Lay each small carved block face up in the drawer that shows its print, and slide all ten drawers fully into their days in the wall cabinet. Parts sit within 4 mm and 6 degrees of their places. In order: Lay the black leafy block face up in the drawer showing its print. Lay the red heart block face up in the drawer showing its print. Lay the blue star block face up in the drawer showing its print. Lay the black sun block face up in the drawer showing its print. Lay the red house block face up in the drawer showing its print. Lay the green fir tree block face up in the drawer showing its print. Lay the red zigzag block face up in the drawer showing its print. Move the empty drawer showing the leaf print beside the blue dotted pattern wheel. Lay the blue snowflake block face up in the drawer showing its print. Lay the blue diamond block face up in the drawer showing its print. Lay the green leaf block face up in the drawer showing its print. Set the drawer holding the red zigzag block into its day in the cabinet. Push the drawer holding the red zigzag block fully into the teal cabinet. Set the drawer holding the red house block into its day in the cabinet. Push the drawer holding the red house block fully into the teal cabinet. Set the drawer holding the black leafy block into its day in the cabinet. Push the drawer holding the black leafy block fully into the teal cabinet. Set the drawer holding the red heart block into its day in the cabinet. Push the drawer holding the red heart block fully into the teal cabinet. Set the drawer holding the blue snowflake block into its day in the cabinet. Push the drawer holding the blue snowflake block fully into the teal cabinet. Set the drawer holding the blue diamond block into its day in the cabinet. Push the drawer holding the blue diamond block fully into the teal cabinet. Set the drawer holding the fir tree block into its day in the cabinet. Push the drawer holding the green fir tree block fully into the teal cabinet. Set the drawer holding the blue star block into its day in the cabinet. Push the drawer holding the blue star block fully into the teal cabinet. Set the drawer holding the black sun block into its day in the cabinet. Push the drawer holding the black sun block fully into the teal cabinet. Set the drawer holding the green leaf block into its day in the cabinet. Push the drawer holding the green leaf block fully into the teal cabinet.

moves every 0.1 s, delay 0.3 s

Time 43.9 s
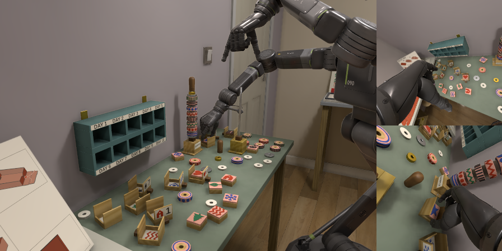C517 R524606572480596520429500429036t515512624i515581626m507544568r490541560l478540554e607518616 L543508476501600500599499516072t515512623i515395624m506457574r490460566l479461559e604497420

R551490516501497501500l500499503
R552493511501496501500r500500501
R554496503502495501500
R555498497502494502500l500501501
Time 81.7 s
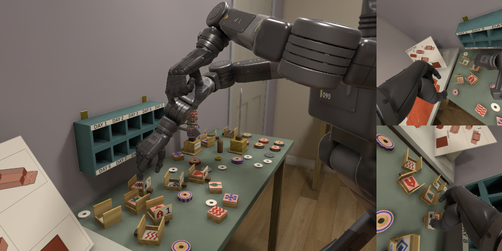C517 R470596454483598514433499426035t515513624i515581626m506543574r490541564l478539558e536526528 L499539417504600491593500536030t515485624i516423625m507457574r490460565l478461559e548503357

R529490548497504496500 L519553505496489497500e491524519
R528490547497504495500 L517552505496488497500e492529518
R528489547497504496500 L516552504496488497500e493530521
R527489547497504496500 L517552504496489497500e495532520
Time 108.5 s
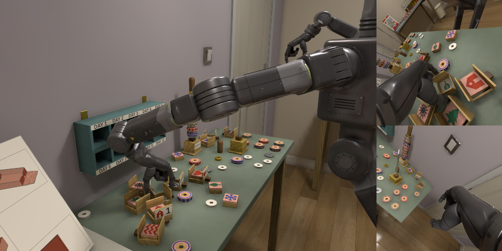C517 R633520599500600500406500535035t515513624i515581626m506543574r490540566l478539559e723505574 L475610445500600500412500452041t515492624i515416625m506456563r490458557l478458551e516529412

L503493500500501500500m500500505l500500503
L506482500501502501500m500501504r500499503l500500502
L515475499502506501500t500499500r500500502l500500502
L529478497504511502500
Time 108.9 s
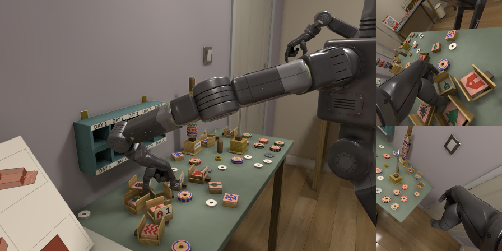C517 R633520599500600500406500535035t515513624i515581626m506543574r490540566l478539559e723505574 L476609445500600500412500452045t515494624i515413625m506456572r490460564l479460557e516529411

L540484497506515502500
L544489496507517502500l500501501
L544492497507518502500
L543495497507518501500
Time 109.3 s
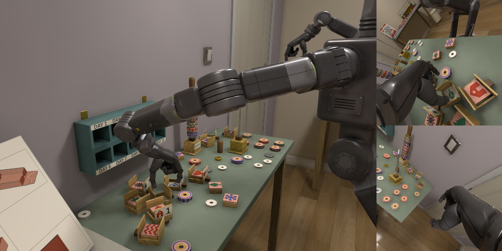C517 R633520599500600500406500535035t515513624i515581626m506543574r490540566l478539559e723505574 L486601444498600505407500464044t515494624i515413625m506457574r490460566l478460559e520522398

L543498497507517501500
L542501497507517500500
L543504497507517499500
L542507497507517499500
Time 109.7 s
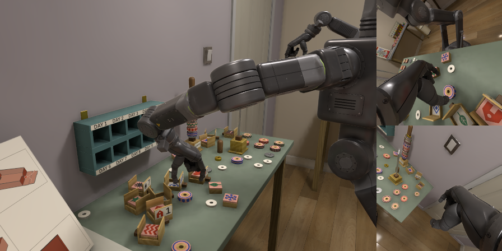C517 R633520599500600500406500535035t515513624i515581626m506543574r490540566l478539559e723505574 L503599443497599515401499488044t515494624i515413625m506457574r490460566l478461560e526517387

L542509496506517499500
L542510497506517499500
L536508498506515499500
L525506499504511499500
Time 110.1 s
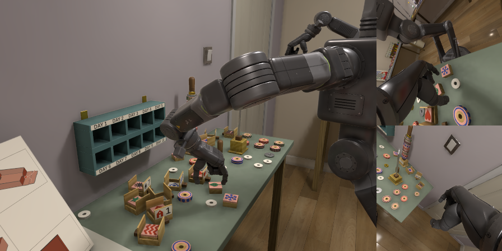C517 R633520599500600500406500535035t515513624i515581626m506543574r490540566l478539559e723505574 L520602441503597524401500512044t515494624i515413625m506457574r490460566l478461560e530514382

L514503499502506499500
L506501500501502499500
hold
hold
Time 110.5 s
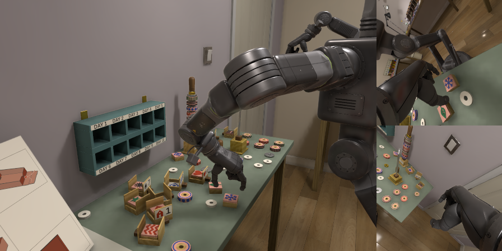C517 R633520599500600500406500535035t515513624i515581626m506543574r490540566l478539559e723505574 L532604441508595529404499528044t515494624i515413625m506457574r490460566l478461560e531513381

hold
hold
hold
L499500500
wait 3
L500504500500501500500t500496500i500505500
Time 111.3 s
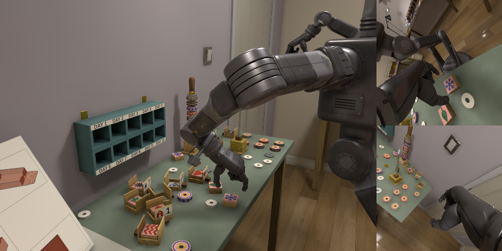C517 R633520599500600500406500535035t515513624i515581626m506543574r490540566l478539559e723505574 L532605440509595530404500528044t515494624i515413625m506457574r490460566l478461560e531513381

L500509500
L500513500t500496500i500505500
L500515501t500499500i500501500
L500516501t500494500i500507500m500500499r500500499l501499499
L499515500t500499500i500501500m500500501r500500501l501500500
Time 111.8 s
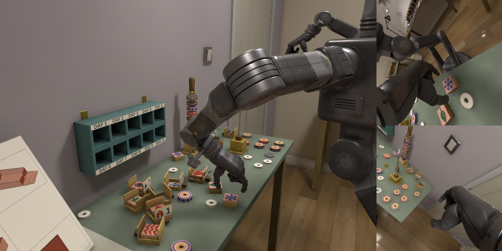C517 R633520599500600500406500535035t515513624i515581626m506543574r490540566l478539559e723505574 L532607440509595530404500529039t515491624i515417625m506457574r490460566l478461560e530515382

L500513500t500497500i500504500m500500501r500500501
L500511500t500501500i500497500m500500501
L500506501
L500502501
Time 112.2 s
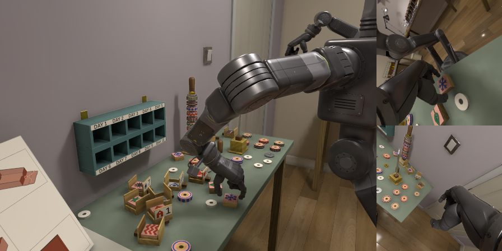C517 R633520599500600500406500535035t515513624i515581626m506543574r490540566l478539559e723505574 L532613440509595530404500529033t515487624i515421625m506457574r490460566l479461560e528517385

hold
hold
Lt500495500i500506500
Li500510500
Lt500495500i500505500
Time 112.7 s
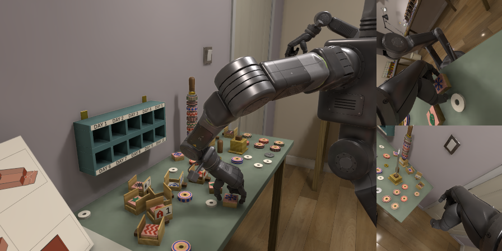C517 R633520599500600500406500535035t515513624i515581626m506543574r490540566l478539559e723505574 L532616440509595530404500529035t515488624i515419625m506457575r490460566l479461560e527518386

Lt500496500i500505500
Lt501500500
Lt500496499i500506499m500500499r500500499l500500499
Lt501490499i501511498m500500497r500500497l500500498
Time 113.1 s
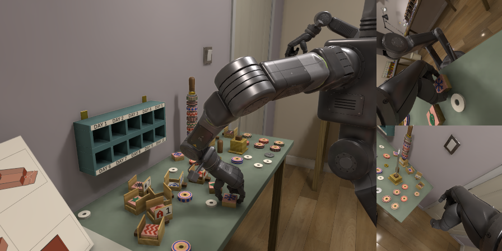C517 R633520599500600500406500535035t515513624i515581626m506543574r490540566l478539559e723505574 L532616440509595530404500529027t515483625i515426626m506457575r490460566l479461560e527518386

Lt501485498i502514497l501500497
L500492500m500500497r500500497
L500479500t501484497i502515497m500500497r500500497l501500497
L500467507500498500500m500500497r500500497
L500459518500495500500m500500497r500500497l500500497
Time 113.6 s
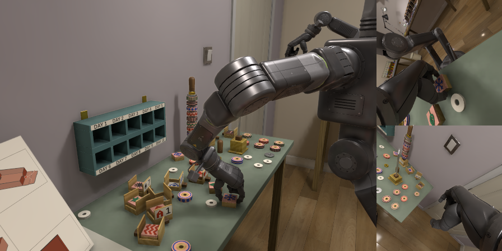C517 R633520599500600500406500535035t515513624i515581626m506543574r490540566l478539559e723505574 L532615440509595530404500529025t515482624i516428625m506457571r490460563l480461557e527517385

L501460531500491500500m500500497r500500497
L501466543500488500500
L502474551500486499500t501486497m500500497r500499498l500499498
L502478554500484499500
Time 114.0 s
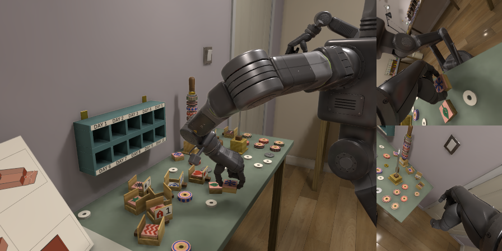C517 R633520599500600500406500535035t515513624i515581626m506543574r490540566l478539559e723505574 L532600447507595530403499523024t515481624i516428625m506456568r491460560l479461554e530514382

L502480555500484500500
L502480554500484500500m500499498r499499499l500499499
L502480554501484500500e484506525
L502480554501484500500e484503527
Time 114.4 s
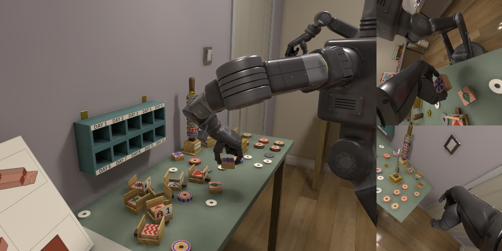C517 R633520599500600500406500535035t515513624i515581626m506543574r490540566l478539559e723505574 L533591468501595530400500502024t515482624i516428625m506456565r491459558l479460552e525517388

L502480554501484500500m500499499r500499499l500499499e484502531
L502481554500484500500
L502480553500484500500
L502480553501484500500
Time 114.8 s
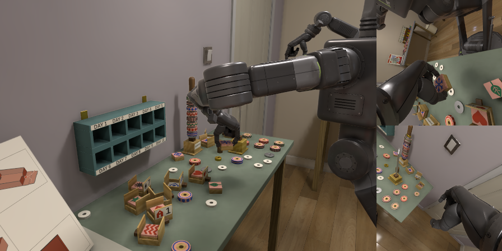C517 R633520599500600500406500535035t515513624i515581626m506543574r490540566l478539559e723505574 L534583490494595530402500480025t515482624i516428625m506455563r490458557l478459551e519519400

L502480554501484500500
L502480553501484500500
L502479554501484500500
L502480553500484500500e493490544
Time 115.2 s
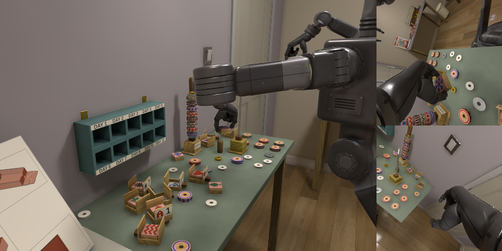C517 R633520599500600500406500535035t515513624i515581626m506543574r490540566l478539559e723505574 L535576511487595528409500459025t515482624i516428625m506455563r490458556l478459551e514520415

L502480554500484500500
L502480553500484500500
L502480554501484500500
L502481553501484501500
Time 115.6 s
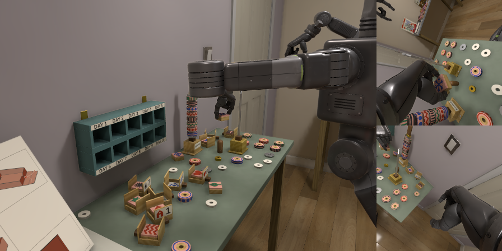C517 R633520599500600500406500535035t515513624i515581626m506543574r490540566l478539559e723505574 L535568533482595524420500440025t515482624i516428625m506455562r490458556l478459551e511517433

L501483554501484501500
L501485554500483500500e513485552
L500490555500483500500e517486553
L499494556501482501500
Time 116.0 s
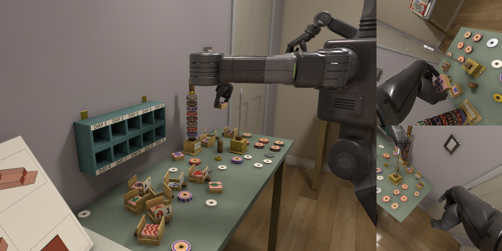C517 R633520599500600500406500535035t515513624i515581626m506543574r490540566l478539559e723505574 L536560555476595520435500424025t515482624i516428625m506455562r490458556l478459551e513513454

L497504554501482501500
L495512552501482500500
L493527543500484500500
L492540532500487500500
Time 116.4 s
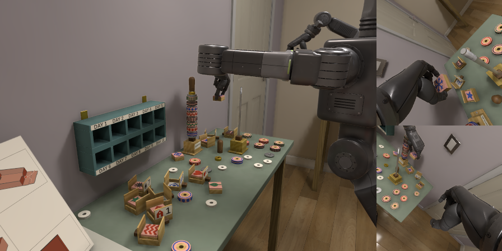C517 R633520600500600500406500535035t515513624i515581626m506543574r490540566l478539559e724505574 L536558578472595513456500410025t515482624i516428625m506455562r490458556l478459551e522509475

L490550519501490501500e518524522
L489555510501493501500e514527515
L489558505501494501500e514530512
L490558503500495500500e516533511
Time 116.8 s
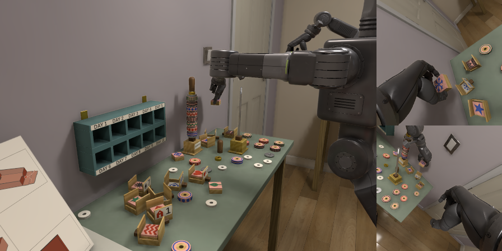C517 R633520600500600500406500535035t515513624i515581626m506543574r490540566l478539559e723505574 L534572593471595508473500404025t515482624i516428625m506455562r490458556l478459551e531516489

L492549502500495500500
L495534501
L497518500501498501500
L498507499
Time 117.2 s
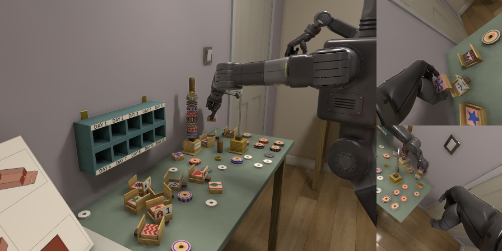C517 R633520599500600500406500535035t515513624i515581626m506543574r490540566l478539559e723505574 L530595595470595505481500402025t515482624i516428625m506455562r490458556l478459551e538528494

hold
hold
hold
hold
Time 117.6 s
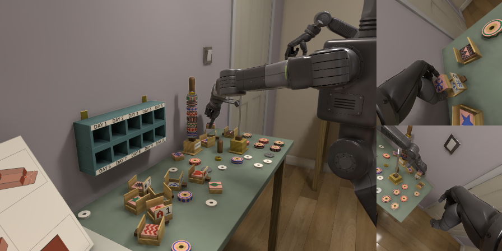C517 R633520599500600500406500535035t515513624i515581626m506543574r490540566l478539559e723505574 L529600596469595506483500402025t515482624i516428625m506455562r490458556l478459551e540531495

hold
L500499498
L500498496
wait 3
L500501499500499499500
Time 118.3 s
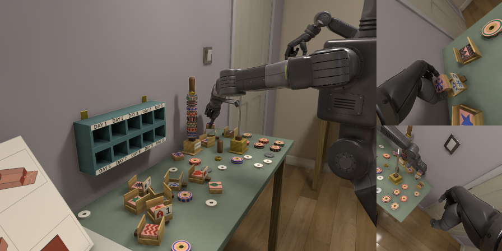C517 R633520600500600500406500535035t515513624i515581626m506543574r490540566l478539559e723505574 L529600595469595506483500402025t515482624i516428625m506455562r490458556l478459551e539531494

L500505500499498499500
L500514500
L500521499
L500524498
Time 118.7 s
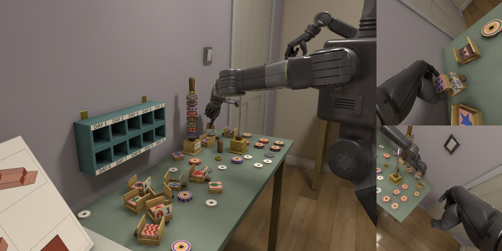C517 R633520600500600500406500535035t515513624i515581626m506543574r490540566l478539559e723505574 L529601595470595505484500401025t515482624i516428625m506455562r490458556l478459551e540532495

L500521499
L500516499
L500510498
L500504499
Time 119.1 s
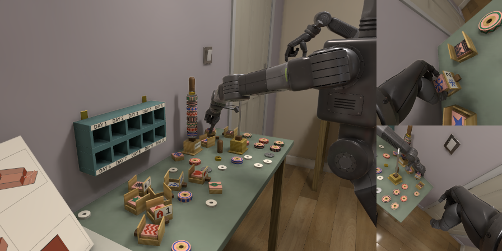C517 R633520600500600500406500535035t515513624i515581626m506543574r490540566l478539559e723505574 L529610595470595504484499401025t515482624i516428625m506455562r490458556l478459551e544538496

hold
hold
L500499498
hold
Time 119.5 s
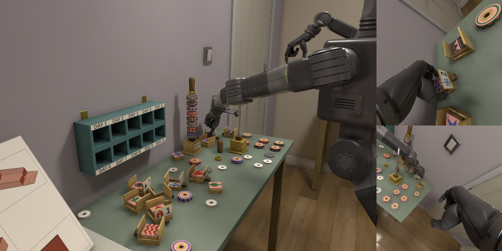C517 R633520599500600500406500535035t515513624i515581626m506543574r490540566l478539559e723505574 L529613596470595504484499401025t515482624i516428625m506455562r490458556l478459551e546540497

hold
L500500498t501492499i500508499
Lt500501500i500501500
Li500499500
L500499499t500501500i501498500
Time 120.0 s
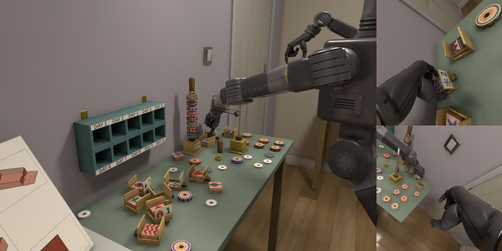C517 R633520600500600500406500535035t515513624i515581626m506543574r490540566l478539559e723505574 L529613595470595504484499401025t515482624i516428625m506455562r490458556l478459551e546540497

L500498499t500501500i501497500
L500494499t500502500i500497500
L500484499t500506500i500492500m500501504r500500503l500500502
L501472498t500504500m500502507r500501504l500501503e486481496
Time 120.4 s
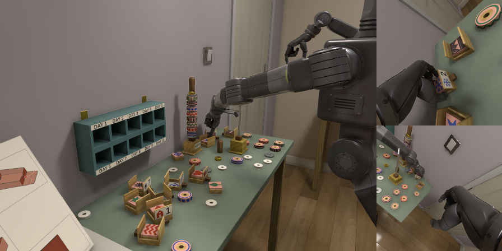C517 R633520599500600500406500535035t515513624i515581626m506543574r490540566l478539559e723505574 L529613595470595504484499401029t515484624i516426625m506455562r490458556l478459551e546540497

L507459496501501500500t500502500m500502507r500503505l501502506e479472491
L513451494i499499500m500501507r500501505e478467490
L521448490500502499500m500500505r500500504l500500503e479466488
L526450487499503499500r500499503l500500502e482468488
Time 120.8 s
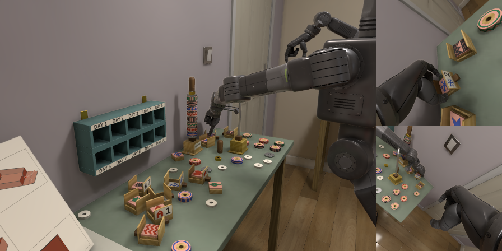C517 R633520600500600500406500535035t515513624i515581626m506543574r490540566l478539559e723505574 L529606595470595504484499401036t515488624i516419626m506456568r490459559l478459553e540533495

L528450484500504499500r500500502l500500502e483469486
L527451483500503499500r500500502e487470488
L525450481500503499500e489471489
L521453478499502499500e489472485
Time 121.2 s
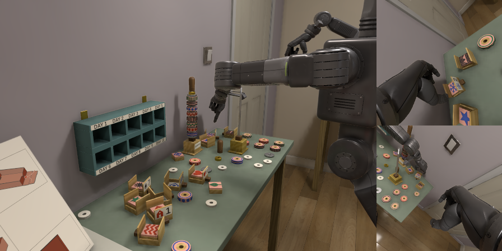C517 R633520600500600500406500535035t515513624i515581626m506543574r490540566l478539559e723505574 L538586591471595506481500402036t515488624i515419626m506457574r490459564l478460558e532520489

L509463469499499500500m500500501l500501501e486477480
L496476461500496501500e482481471
L483495455500493502500
L475509453500492502500
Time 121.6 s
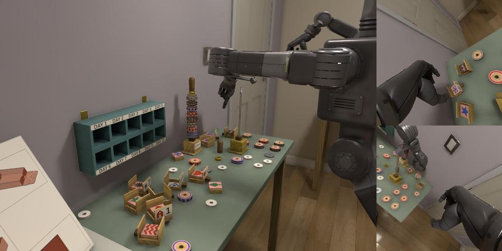C517 R633520600500600500406500535035t515513624i515581626m506543574r490540566l478539559e723505574 L547567584471596507478500403036t515488624i515419626m506457574r490459566l478460559e526509483

L472519454500491502500
L471522456500491503500
L472522457500491503500e487509465
L472522457500491503500e489508464
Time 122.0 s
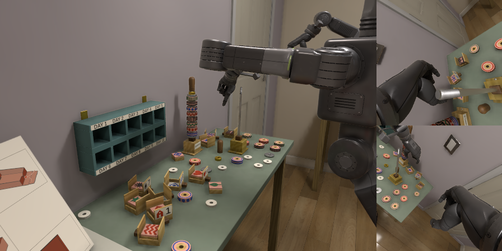C517 R633520599500600500406500535035t515513624i515581626m506543574r490540566l478539559e723505574 L540566566468595504487500401036t515488624i515419626m506457575r490459566l478461560e518508467

L471523456499490503500e491510465
L470524457499490503500e493511465
L469525458500490503500e495513466
L468525460500490503500e496512465
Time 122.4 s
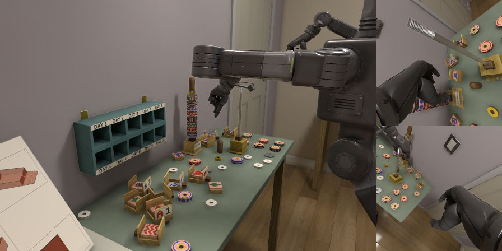C517 R633520600500600500406500535035t515513624i515581626m506543574r490540566l478539559e724505574 L528576549464593500500500400036t515488624i515419626m506457575r490459566l478461560e513512453

L467526462499490502500e498512469
L464527465499490501500e500512474
L461528472500489500500e501513481
L458529482501488499500e501512490
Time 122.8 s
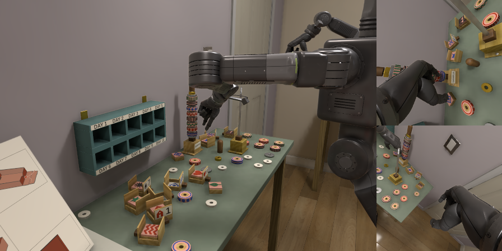C517 R633520599500600500406500535035t515513624i515581626m506543574r490540566l478539559e724505574 L515586533460592495514500401036t515488624i515419626m506457575r490459566l478461560e511517439

L457527500502487496500e501511508
L458524516502488493500
L469517521502491494500
L480510516502494496500
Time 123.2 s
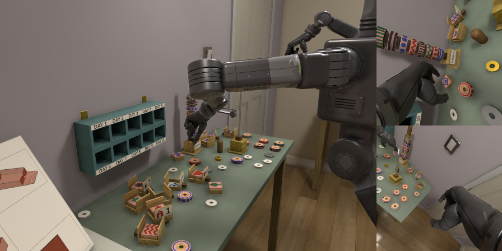C517 R633520599500600500406500535035t515513624i515581626m506543574r490540566l478539559e724505574 L499598523463592488530500404036t515488624i515419626m506457575r490459566l478461560e511522435

L491504508
hold
L500498499501500500500
hold
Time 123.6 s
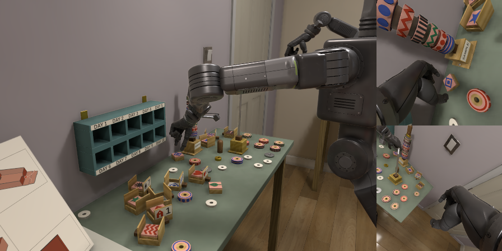C517 R633520600500600500406500535035t515513624i515581626m506543574r490540566l478539559e724505574 L488605530472595487541499409036t515488624i515419626m506457575r490459566l478461560e512525443

hold
hold
hold
L500507500
